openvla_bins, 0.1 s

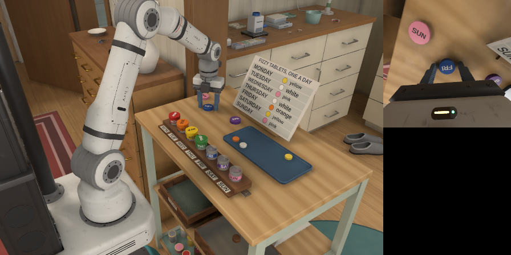R 65 -86 1257, 2 84 55, 93 19 -32, 55. Base. Camera 627, -2 -84 -54

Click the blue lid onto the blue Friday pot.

128 128 128 128 128 128 69 128 128 128
